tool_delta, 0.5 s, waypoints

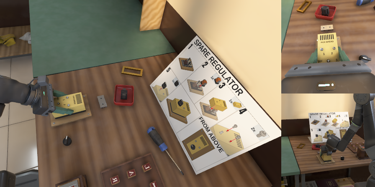R -211 576 338, 64 73 25, 37 0 -93, 59. Camera 1363, 10 81 58, 99 -12 0

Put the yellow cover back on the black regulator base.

R497500503500500500490
